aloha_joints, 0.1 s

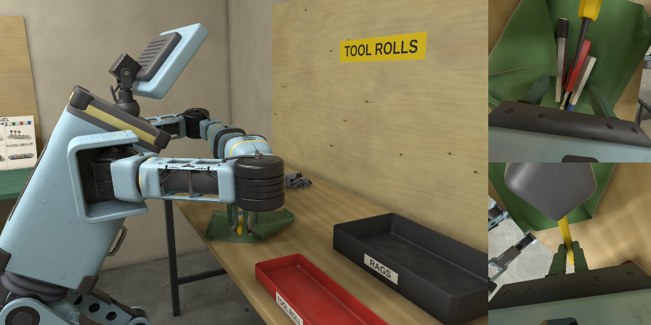R joints 124 49 -92 130 91 -89 19, 393 -184 72, 1 1 -100, 89 -46 0, 14. L joints 128 6 -105 93 96 -76 -33, 462 -35 21, -1 0 -100, -89 46 1, 74. Torso joints 344. Base. Camera 11 -1136 501, 37 90 -24, 92 -39 -2
[2.226, 0.107, -1.830, 1.615, 1.679, -1.324, -0.574, 0.67, 2.165, 0.858, -1.603, 2.276, 1.589, -1.545, 0.323, 0.13, 0.344, 0.000, 0.000, 0.000]

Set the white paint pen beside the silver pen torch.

[2.217, 0.104, -1.835, 1.612, 1.670, -1.318, -0.572, 0.67, 2.165, 0.858, -1.603, 2.276, 1.589, -1.545, 0.323, 0.09, 0.344, 0.000, 0.000, 0.000]
